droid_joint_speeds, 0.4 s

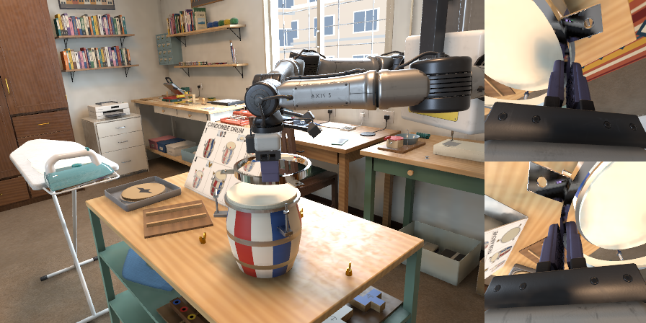R joints 97 3 -102 62 -77 83 -103, 611 34 272, -1 0 -100, 33 94 0, 8. L joints 94 26 -97 60 97 -88 15, 672 208 269, -2 -1 -100, 34 94 -2, 8. Torso joints 397. Base. Camera 895 944 536, -20 -94 -29, -97 23 -7

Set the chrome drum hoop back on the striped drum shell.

[-0.13, -0.20, -0.02, -0.49, -0.02, -0.01, -0.28, 1.00, -0.08, -0.21, -0.07, -0.51, 0.04, 0.08, -0.30, 1.00, -0.015, 0.000, 0.000, 0.000]
